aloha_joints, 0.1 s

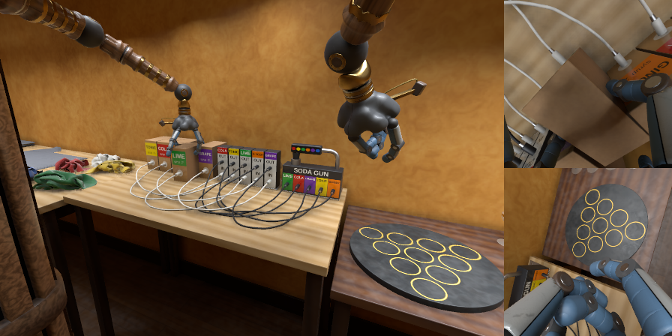R joints 97 107 -129 130 28 -45 -78, 485 -647 279, 48 -34 -81, -66 47 -58, 0, tips 0 22 145, 17 0 179, 0 -24 104, -18 0 179. L joints 27 89 -125 71 101 -56 -47, 788 204 143, 0 -1 -100, -2 100 -1, 77, tips 0 49 178, 140 0 161, 0 -48 179, -139 0 161. Torso joints 525. Base. Camera -224 -607 429, 87 39 -29, 41 -91 1
[0.464, 1.547, -2.178, 1.246, 1.762, -0.981, -0.817, 0.40, 0.000, 0.049, 0.178, 0.140, 0.000, 0.161, 0.000, -0.048, 0.179, -0.139, 0.000, 0.161, 1.686, 1.863, -2.258, 2.262, 0.488, -0.791, -1.367, 0.00, 0.000, 0.022, 0.145, 0.017, 0.000, 0.179, 0.000, -0.024, 0.104, -0.018, 0.000, 0.179, 0.525, 0.000, 0.000, 0.000]

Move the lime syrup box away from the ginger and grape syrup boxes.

[0.468, 1.556, -2.176, 1.262, 1.761, -0.984, -0.806, 0.32, 0.000, 0.010, 0.160, 0.140, 0.000, 0.161, 0.000, 0.003, 0.150, -0.140, 0.000, 0.160, 1.687, 1.862, -2.258, 2.263, 0.486, -0.791, -1.367, 0.00, 0.000, 0.029, 0.135, 0.017, 0.000, 0.178, 0.000, -0.025, 0.111, -0.017, 0.000, 0.178, 0.525, 0.000, 0.000, 0.000]
